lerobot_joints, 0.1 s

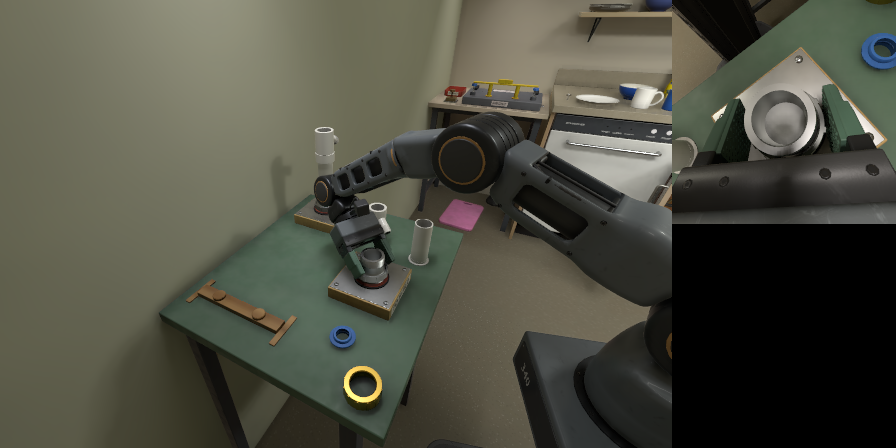R joints 34 63 62 11 108 11, 444 -219 69, -56 60 -57, 73 68 0, 66. Torso joints 520. Camera 404 302 513, 18 -81 -55, -98 -21 -1
{"j1.pos": 34.2, "j2.pos": 63.3, "j3.pos": 62.2, "j4.pos": 11.1, "j5.pos": 108.5, "j6.pos": 11.2, "grip.pos": 70, "t1.pos": 519.8}

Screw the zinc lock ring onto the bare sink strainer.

{"j1.pos": 41.1, "j2.pos": 57.6, "j3.pos": 73.9, "j4.pos": 28.6, "j5.pos": 96.9, "j6.pos": 26.2, "grip.pos": 66, "t1.pos": 519.5}
